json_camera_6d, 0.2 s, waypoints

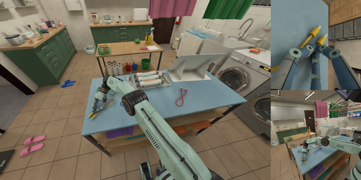R -304 153 676, -42 91 -3, -90 -42 -13, 0, tips 0 -7 148, 2 3 147, -8 5 149. Base. Head -12 46. Camera 609, 0 -70 -72
{"arm": {"position": [-0.304, 0.153, 0.676], "rotation": [0.132, 0.025, -0.991, -0.898, -0.421, -0.131], "gripper": 0.000, "thumb": [0.000, -0.007, 0.148], "index": [0.002, 0.003, 0.147], "middle": [-0.008, 0.005, 0.149]}, "base": [0.000, 0.000, 0.000], "head": [-0.201, 0.800]}

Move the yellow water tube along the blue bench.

{"arm": {"position": [-0.305, 0.153, 0.678], "rotation": [0.133, 0.025, -0.991, -0.896, -0.424, -0.131], "gripper": 0.000, "thumb": [0.000, 0.005, 0.142], "index": [-0.007, -0.004, 0.141], "middle": [0.005, -0.003, 0.141]}, "base": [0.000, 0.000, 0.000], "head": [-0.201, 0.800]}
